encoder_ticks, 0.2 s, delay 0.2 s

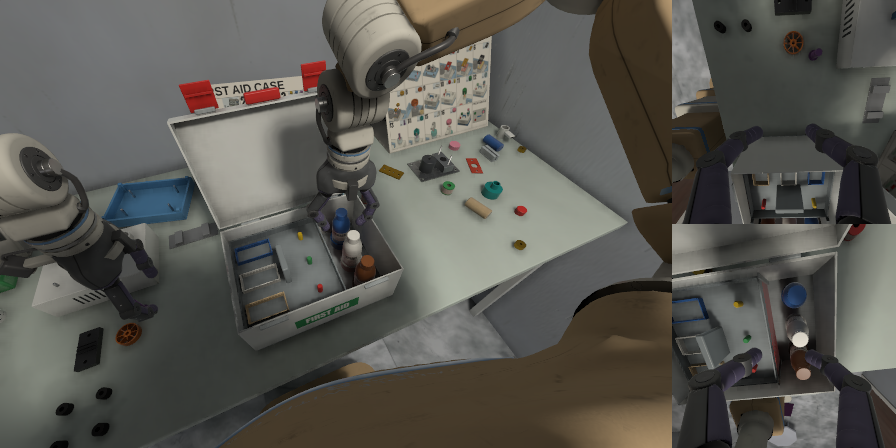R joints 122 17 -119 110 -61 21 -78, 362 -156 175, 1 2 -100, -18 -98 -2, 50, tips 0 -34 145, 0 32 146. L joints 124 19 -122 113 -60 21 2, 357 178 172, 0 0 -100, 100 0 0, 49, tips 0 33 146, 0 -32 146. Torso joints 554. Base. Camera 88 -28 565, 56 -23 -79, -38 -92 0
3433,2239,700,3304,1354,2286,1163,50,0,-34,145,0,32,146,3453,2262,663,3337,1369,2282,2066,49,0,33,146,0,-32,146,554,0,0,2048

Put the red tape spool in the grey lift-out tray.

3430,2340,688,3315,1339,2265,1268,51,0,-35,145,0,34,146,3454,2261,663,3336,1369,2282,2066,49,0,33,146,0,-33,146,554,0,0,2048
